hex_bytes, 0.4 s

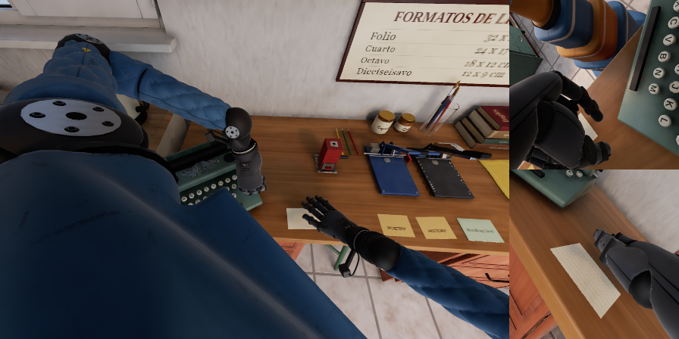R 213 654 247, -9 98 16, -42 -18 89, 28, tips 58 103 74, 33 142 96, 6 153 102, -22 144 97. L 2 527 355, 31 85 43, 0 -45 89, 15, tips 17 -25 123, 25 -68 125, 6 -44 75, -13 -40 67. Camera 1476, 0 80 60, 100 0 0

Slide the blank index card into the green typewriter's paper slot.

82F7BE9B67D781A6DFB44800800800800800800800800800800800800800800800800800800D80800800800800800800800800800800800800
